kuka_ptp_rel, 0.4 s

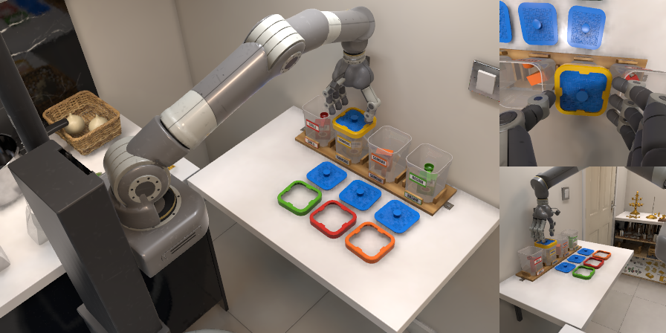R joints 20 59 34 65 -54 76 -97, 759 -30 184, 0 0 -100, 0 100 0, 87, tips 0 -56 176, 30 54 179, 0 54 179, -30 54 179. Torso joints 907. Camera -301 -829 1193, 46 58 -67, 71 -70 -11

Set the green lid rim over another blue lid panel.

PTP_REL {A1 7.36, A2 -7.92, A3 3.55, A4 20.46, A5 1.05, A6 -11.25, A7 -3.87}
GRIP(144.4)
SET_thumb({thumb_x 0.0, thumb_y -19.8, thumb_z 0.4})
SET_index({index_x 0.0, index_y 21.2, index_z -0.5})
SET_middle({middle_x 0.0, middle_y 21.0, middle_z -0.6})
SET_ring({ring_x 0.0, ring_y 20.9, ring_z -0.7})
